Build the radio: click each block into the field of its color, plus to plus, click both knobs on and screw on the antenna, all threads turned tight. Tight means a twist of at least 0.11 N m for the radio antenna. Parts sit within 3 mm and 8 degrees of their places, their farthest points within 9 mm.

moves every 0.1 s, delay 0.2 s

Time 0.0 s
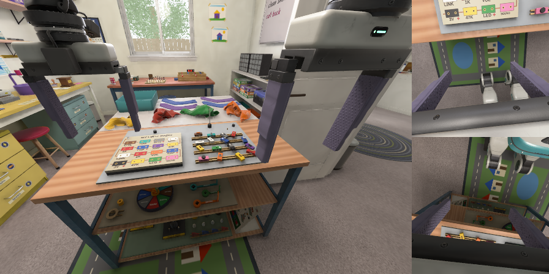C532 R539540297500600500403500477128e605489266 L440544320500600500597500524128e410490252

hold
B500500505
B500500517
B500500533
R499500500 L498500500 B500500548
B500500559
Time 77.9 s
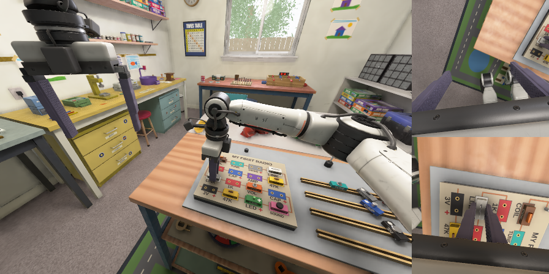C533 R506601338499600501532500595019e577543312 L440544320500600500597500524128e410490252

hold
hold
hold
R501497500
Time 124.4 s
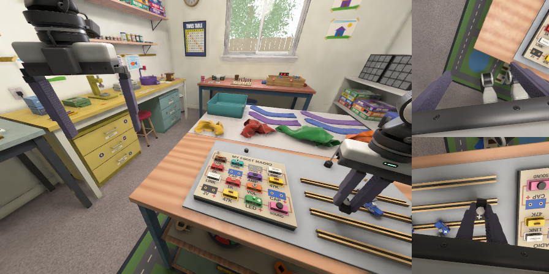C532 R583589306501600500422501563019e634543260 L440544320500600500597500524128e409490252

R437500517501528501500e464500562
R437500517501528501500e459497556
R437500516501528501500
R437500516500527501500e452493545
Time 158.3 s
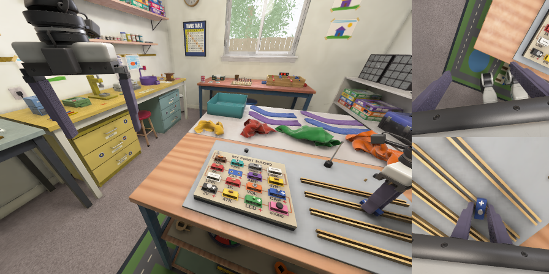C532 R625605312500600500596500528023e637542237 L440544320500600500597500524128e410490252

hold
R500499500
R500495500
R500489500
R497478501500502500500
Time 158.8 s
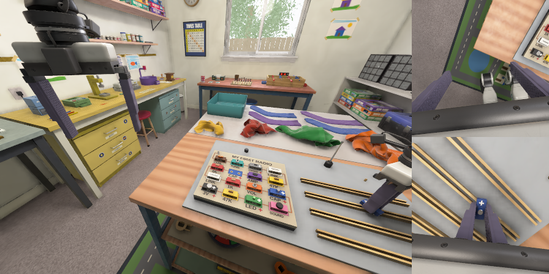C532 R625604311500600500596500528019e637542238 L440544320500600500597500524128e410490252

R491468504500506500500
R477470508500515500500
R463477513499523500500
R452487516499530500500
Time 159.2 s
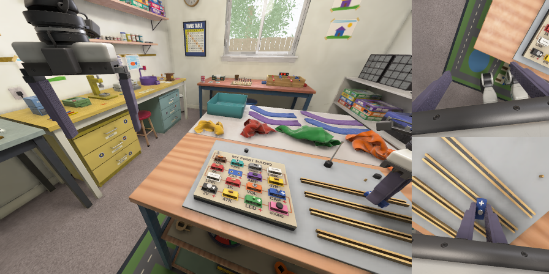C532 R620592313500600501599500516019e637542242 L440544320500600500597500524128e410490252

R446496518500535500500
R444500519500536500500
R443501520500537501500
R443501520500537501500
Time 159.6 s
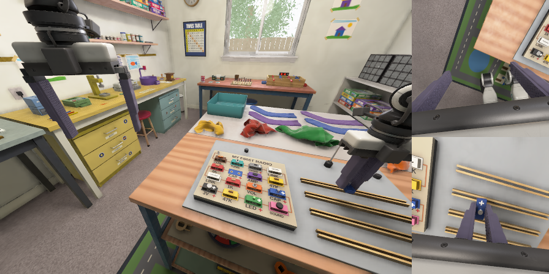C532 R597589321501600500595499467019e634543259 L440544320500600500597500524128e410490252

R443500520500537500500e478500547 Le500500500
R443499520500537500500
R443499520501537500500
R443501519501537501500
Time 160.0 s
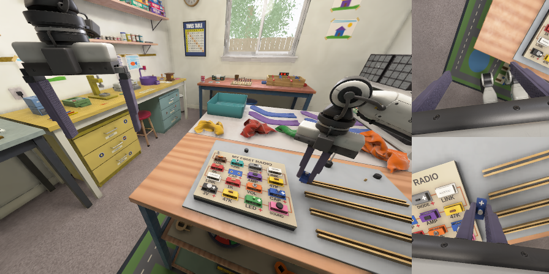C532 R572589329501600499563499422019e624544281 L440544320500600500597500524128e410490252

R443501519501537501500
R443502520500537500500e460491536 Le500500500
R445504520500536500500e459487531
R451505517501533501500
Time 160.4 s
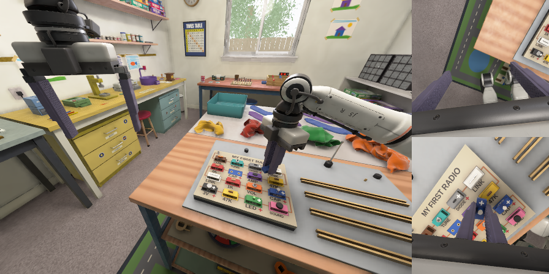C532 R546590338501600499512499401019e606542299 L440544320500600500597500524128e410490252

R458506514501528501500
R473505510501518500500
R487503505501509500500
R495501502500504501500e499497500
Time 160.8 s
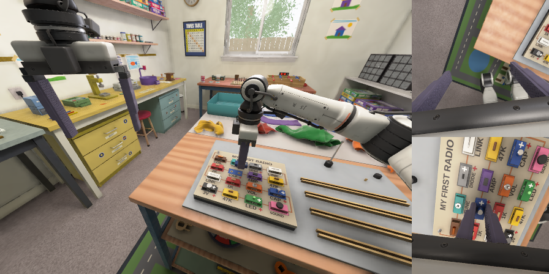C533 R528591344501600500472500404019e592540307 L440544320500600500597500524128e410490252

R499500501500501501500
hold
hold
R500505500e500496500
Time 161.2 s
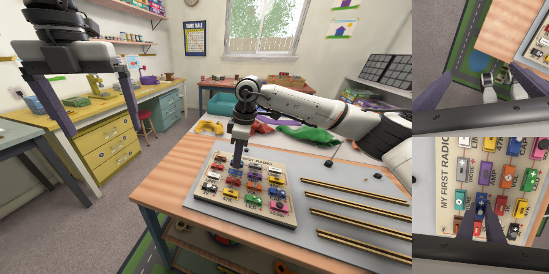C532 R527592344500600500468500405019e591539308 L440543320500600500597500524128e410490252

R500510500e503492498
R500512500e503493498
R500512499e502499499
R500508499e500499500
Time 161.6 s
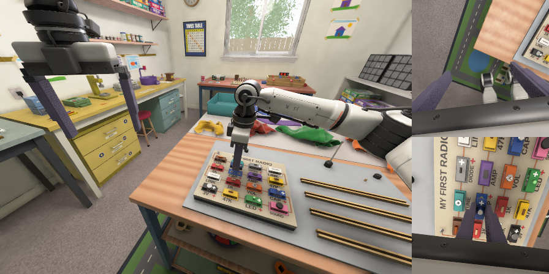C532 R527596344500600500469500405019e592537307 L440544320500600500597500524128e410490252

R500505500
R500504500
R501506500
R500509500e500500500
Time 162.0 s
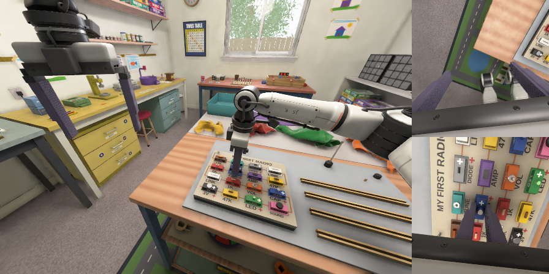C532 R527598344500600500469500405019e592537307 L440544320500600500597500524128e410490252

R500512500e500499500
R501516500
R501519500e500501500
R501519500
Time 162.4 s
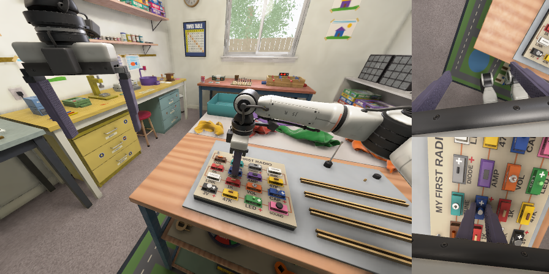C532 R527601345499600501469501405019e592537307 L440544320500600500597500524128e410490253

hold
hold
hold
R501511500
R501507500
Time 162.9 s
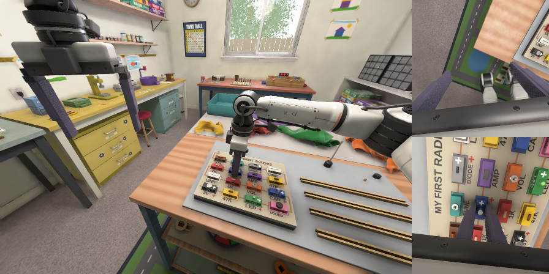C532 R527601345500600501469501405019e592535307 L440544320500600500597500524128e410490253

R501506500
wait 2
R501504500
R501501500
R501500500
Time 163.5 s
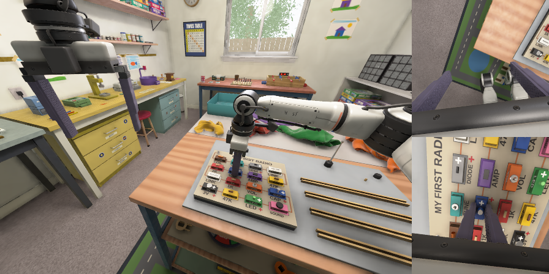C532 R527601344500600500469500405019e592535307 L440544320500600500597500524128e410490253

R501499500
hold
hold
R501498500500500500510
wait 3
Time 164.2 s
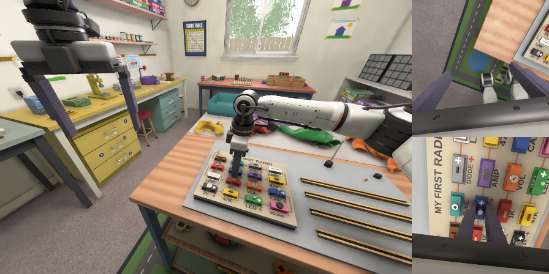C533 R527601344500600500468500405025e592535307 L440544320500600500597500524128e410490252

R500498500
R500493500
R501486501
R502479504499498499500
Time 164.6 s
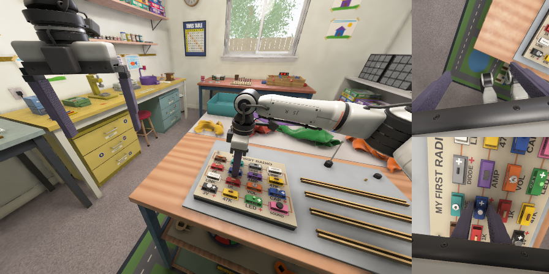C533 R527599344500600500468500405029e592534307 L440544320500600500597500524128e410490252

R507480513499493498500
R513489526499487497500
R520497537499482496500
R524501544500478494500
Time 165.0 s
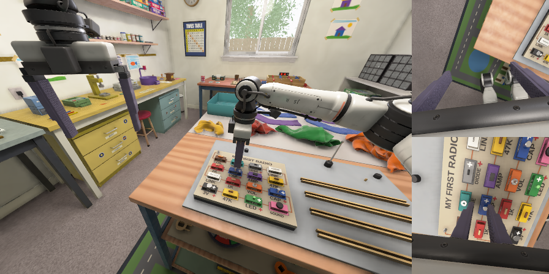C532 R530591351502600499479500402029e589532307 L440544320500600500597500524128e410490252

R526503548501476494500
R526505550501476494500
R525508548502477494500
R522511543503480495500
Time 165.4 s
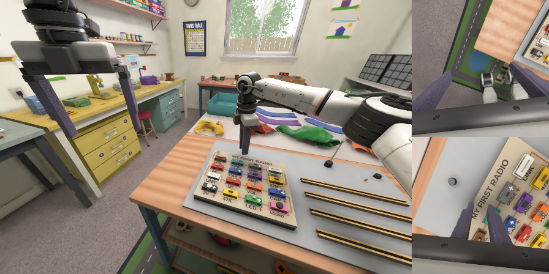C532 R541592371510599500513499401029e579532311 L440544320500600500597500524128e410490252

R517510532503485496500
R510506519502491497500
R504503510502496498500
hold
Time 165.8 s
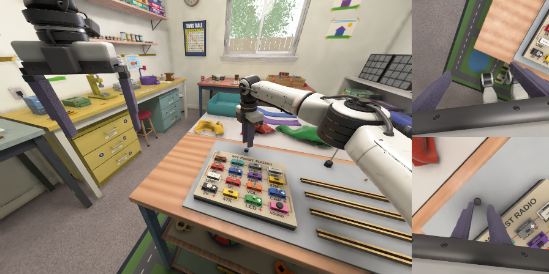C533 R548596384515599505536499407029e570534313 L440544320500600500597500524128e410490252

R501501501
R501500500500500500500
R500500500
hold
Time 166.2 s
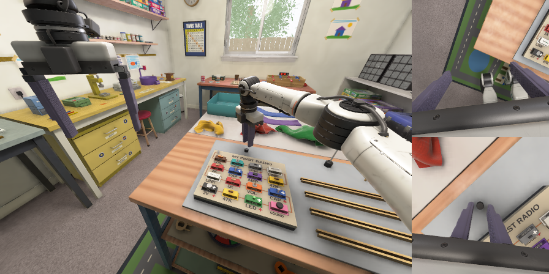C532 R549596385516599506537500407029e569535313 L440544320500600500597500524128e410490252

hold
hold
R500505500
R500510500
R500513500
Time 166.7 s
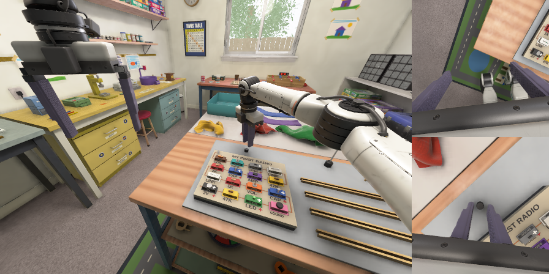C532 R548597385516599506537500407029e569535313 L440544320500600500597500524128e410490252

R500515499
R500516499
R500515500
R500511500
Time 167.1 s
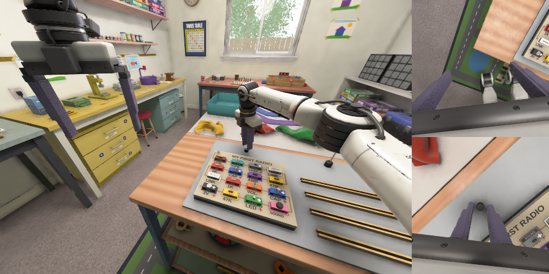C532 R548603385516599506537500407029e570538313 L440544320500600500597500524128e410490252

R500506500500500500471
hold
hold
hold
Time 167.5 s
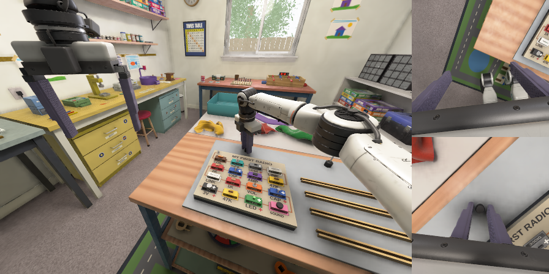C532 R549607385516599506537500407029e571540314 L440544320500600500597500524128e410490252

hold
R499496500
R498490498
R493477489
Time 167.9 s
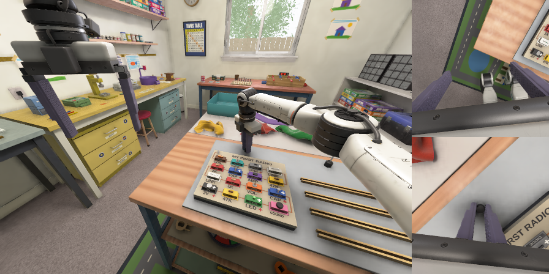C532 R548607385516599506537500407018e570539313 L440544320500600500597500524128e410490252

R487467477
R478467463
R471474452e520482492
R471486451
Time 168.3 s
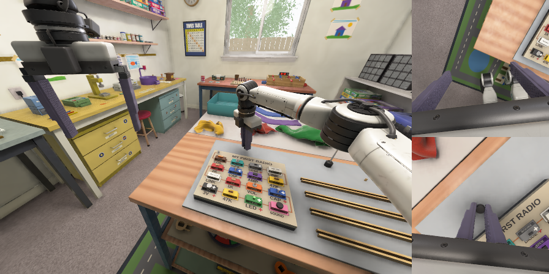C532 R544596378516598507537501407018e577533311 L440544320500600500597500524128e410490252

R475497457
R483502471
R491502485
R496501494
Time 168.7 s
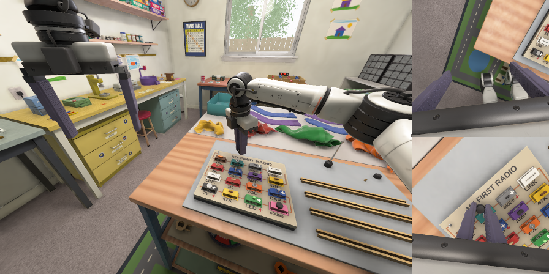C532 R533591359516598507537501407018e582529310 L440544320500600500597500524128e410490252

hold
hold
hold
hold
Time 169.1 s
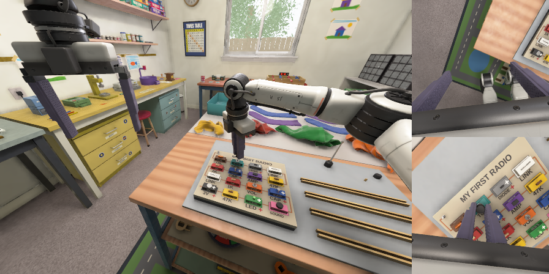C532 R531591356516599506537500407018e582530310 L440544320500600500597500524128e410490252

R500501500
R500505500
R500508500
R500508500
R500505500
R500504500
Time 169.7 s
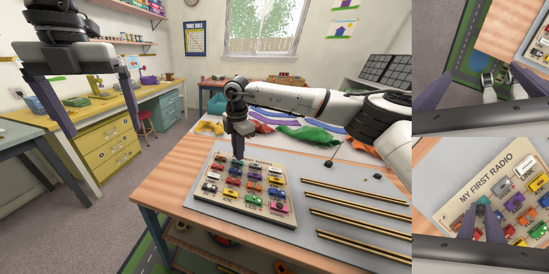C532 R531593356516599506537500407018e582531310 L440544320500600500597500524128e410490252

R500505500
R500508500
R500511500
R501514500
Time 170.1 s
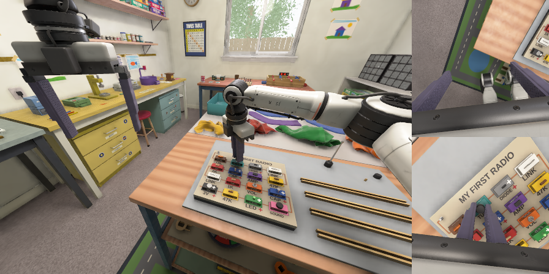C532 R531596356516599506537500407018e582532310 L440544320500600500597500524128e410490252

R501518500
R502520500
hold
R502520500
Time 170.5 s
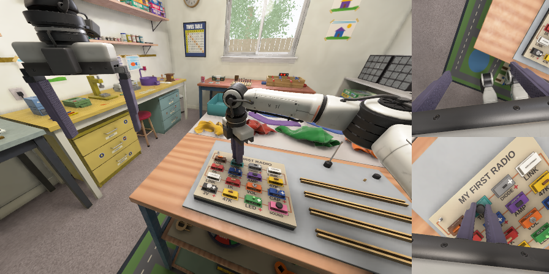C532 R531597357516598508536501407018e583533311 L440544320500600501597500524128e410490253

R501519500
R501514500
R501509500
R501508500
hold
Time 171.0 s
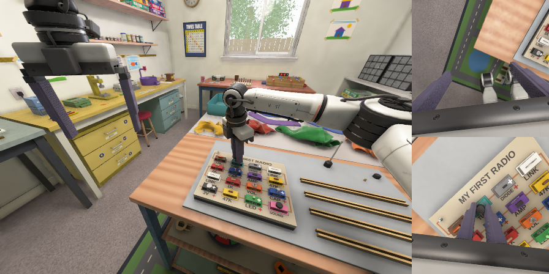C532 R531596357516598507536501407018e583532310 L440544320500600500597500524128e410490253

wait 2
R500504500
R500499500
R500493499
R500487499
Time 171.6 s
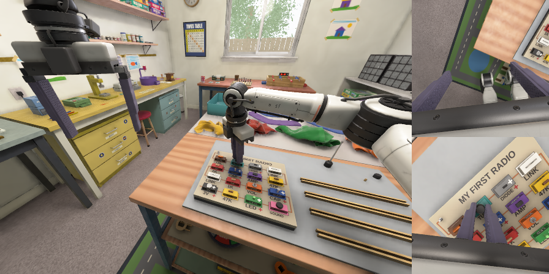C532 R531596357516599507536501407018e583532310 L440544320500600500597500524128e410490252

R500483499
R500484500
hold
hold
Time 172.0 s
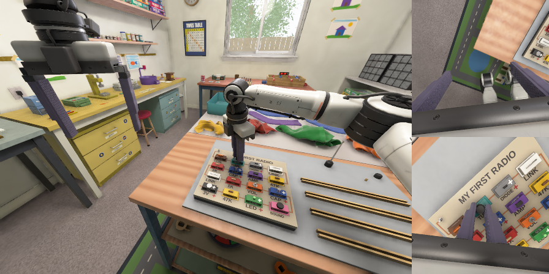C533 R531593356515599506536500407018e582531310 L440544320500600500597500524128e410490252

hold
R500496500
R499498500
R499500500
R499502500
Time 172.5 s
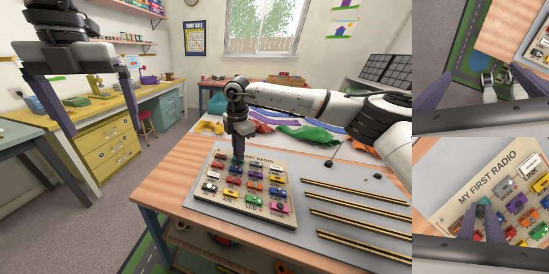C533 R531593356515599506536500407018e582531310 L440544320500600500597500524128e410490252

R499502500
R499501499
R499497499
R499497499
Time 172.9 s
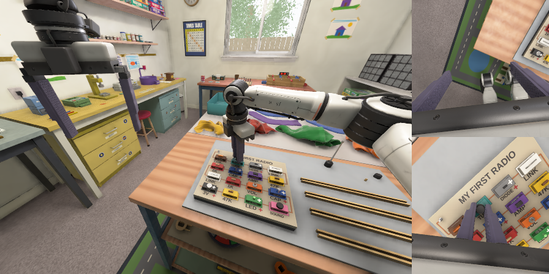C533 R531596356516599506536500407018e583532310 L440544320500600500597500524128e410490252

R499498499
R499499499
R499500499
R500503499
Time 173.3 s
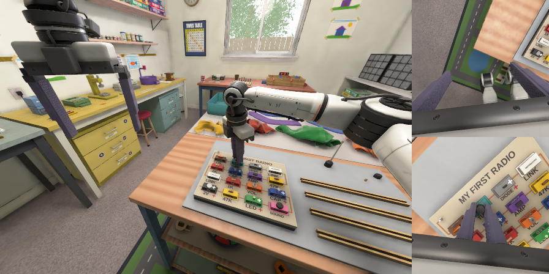C533 R531596356516599506536500407018e582532310 L440544320500600500597500524128e410490252

R500507499
R500510499
R500513500
R501515500
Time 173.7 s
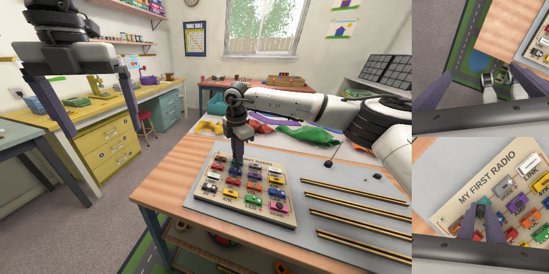C532 R531596357516598507536501407018e583532310 L440544320500600500597500524128e410490253

hold
R501514500
R500510499
R500505499
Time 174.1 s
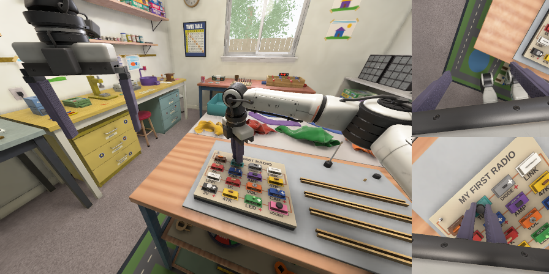C532 R531596357516598507536501407018e582533311 L440544320500600500597500524128e410490253

R500502499
R500500499
R500499499
hold
hold
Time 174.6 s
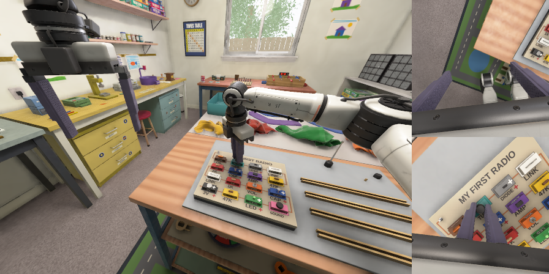C533 R531596356516599507536500407018e583532310 L440544320500600500597500524128e410490252

R500503499499500500510
R500503499499500500508
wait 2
R500502500
hold
